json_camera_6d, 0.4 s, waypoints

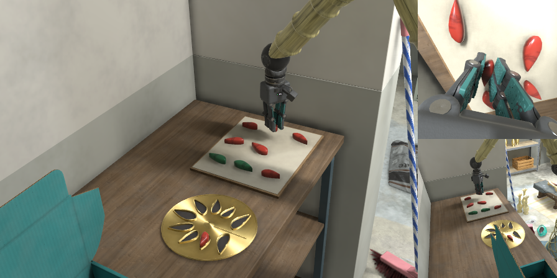R 213 -53 1592, 5 84 54, -91 26 -32, 18. Camera 896, -6 -84 -54
{"arm": {"position": [0.213, -0.053, 1.592], "rotation": [0.411, 0.470, -0.781, -0.910, 0.262, -0.322], "gripper": 0.018}}

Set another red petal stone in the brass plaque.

{"arm": {"position": [0.152, 0.016, 1.481], "rotation": [-0.056, 0.511, -0.858, -0.997, 0.018, 0.076], "gripper": 0.010}}
